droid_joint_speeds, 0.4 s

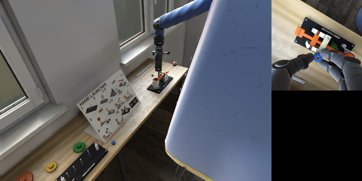R joints 75 70 -102 86 -64 -4 -9, 665 -672 896, 1 0 -100, -42 91 -1, 12, tips 0 -18 176, 15 17 178, -15 17 178. Torso joints 910. Base. Camera 8 454 1701, 50 -61 -62, -81 -58 -8

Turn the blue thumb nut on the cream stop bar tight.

[-0.12, 0.01, 0.17, -0.01, -0.05, -0.03, 1.81, 1.00, 0.000, 0.000, 0.000, 0.000, 0.000, 0.000, 0.000, 0.000, 0.000, -0.001, 0.000, 0.000, 0.000]
